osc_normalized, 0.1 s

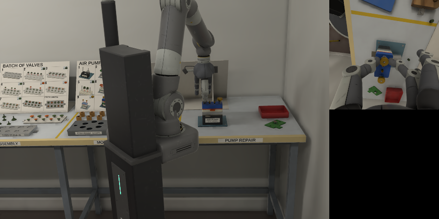R 433 220 941, 0 0 -100, 56 83 0, 19, tips 0 -22 175, 30 95 176, 0 20 177, -30 102 174. Base. Camera -697 -1168 1521, 51 79 -33, 83 -56 -5

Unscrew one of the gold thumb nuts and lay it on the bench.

[0.003, 0.004, 0.001, 0.003, 0.002, 0.294, 0.95, 0.000, 0.000, 0.000, 0.000, 0.000, 0.000, 0.000, 0.000, 0.000, 0.000, 0.000, 0.000, 0.000, 0.000, 0.000]
